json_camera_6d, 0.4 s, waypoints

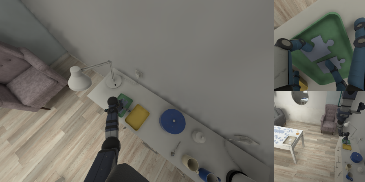R -164 159 859, 0 34 94, 32 -89 33, 47, tips 0 -32 133, 102 0 138, 0 32 133, -102 0 138. Base. Camera 926, 0 -36 -93
{"arm": {"position": [-0.164, 0.159, 0.859], "rotation": [-0.948, -0.300, 0.108, 0.319, -0.890, 0.326], "gripper": 0.047, "thumb": [0.000, -0.032, 0.133], "index": [0.102, 0.000, 0.138], "middle": [0.000, 0.032, 0.133], "ring": [-0.102, 0.000, 0.138]}, "base": [0.000, 0.000, 0.000]}

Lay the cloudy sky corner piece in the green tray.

{"arm": {"position": [-0.164, 0.152, 0.835], "rotation": [-0.946, -0.325, 0.004, 0.323, -0.939, 0.117], "gripper": 0.053, "thumb": [0.000, -0.035, 0.137], "index": [0.113, 0.000, 0.131], "middle": [0.000, 0.036, 0.137], "ring": [-0.114, 0.000, 0.130]}, "base": [0.000, 0.000, 0.000]}
